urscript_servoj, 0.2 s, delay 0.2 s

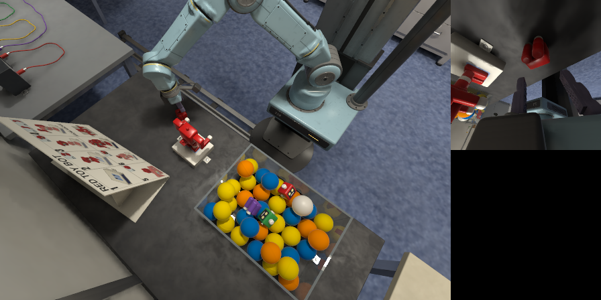R joints 51 44 15 89 -21 71 -20, 477 -327 75, -7 26 -96, -60 -78 -16, 51. Torso joints 458. Base. Camera 747 112 763, -32 -26 -91, -64 77 1
servoj([0.8841, 0.7757, 0.2641, 1.5554, -0.3696, 1.2309, -0.3537])
rq_move(74)
set_torso([0.458])
set_base([0.000, 0.000, 0.0000])

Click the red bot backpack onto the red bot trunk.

servoj([0.8116, 0.7243, 0.2639, 1.6536, -0.5716, 1.1365, -0.4542])
set_base([0.000, 0.000, -0.0004])
